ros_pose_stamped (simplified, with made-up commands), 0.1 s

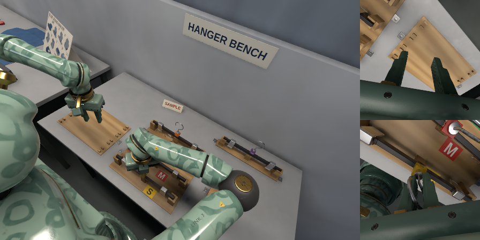R 354 -72 117, 0 0 -100, 73 -68 0, 10. L 374 201 210, 0 0 -100, -50 87 0, 40. Base. Camera 168 -259 751, 60 26 -76, 53 -83 14
right_pose: {position: {x: 0.3545, y: -0.0718, z: 0.1169}, orientation: {x: -0.917, y: -0.400, z: 0.001, w: 0.000}}
right_gripper: {position: 0.0104}
left_pose: {position: {x: 0.3736, y: 0.2009, z: 0.2102}, orientation: {x: 0.259, y: -0.966, z: 0.000, w: 0.002}}
left_gripper: {position: 0.0402}
base: {forward: 0.0000, left: 0.0000, turn_left: 0.000}

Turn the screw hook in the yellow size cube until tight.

right_pose: {position: {x: 0.3547, y: -0.0707, z: 0.1164}, orientation: {x: -0.988, y: -0.153, z: 0.001, w: 0.000}}
right_gripper: {position: 0.0000}
left_pose: {position: {x: 0.3734, y: 0.2009, z: 0.2102}, orientation: {x: 0.258, y: -0.966, z: 0.000, w: 0.002}}
base: {forward: 0.0002, left: 0.0000, turn_left: 0.000}
